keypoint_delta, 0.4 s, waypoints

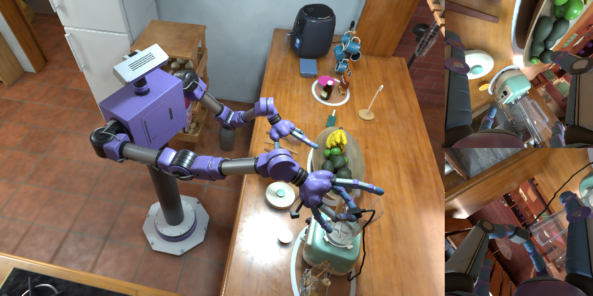R 405 848 434, 83 31 -47, 40 26 88, 30, tips 0 -25 178, 116 0 177, 2 25 178, -116 0 177. L 353 1126 890, 54 64 -54, 70 0 71, 175, tips 0 97 179, 140 0 163, 0 -97 179, -144 0 160. Camera 2275, 0 77 63, 100 0 0

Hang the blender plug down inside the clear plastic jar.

R529499527508498515496491490t500520489i501500499m496472484r500500500 L500500500504501503497500497t500500500i506500494m500500500r497500497
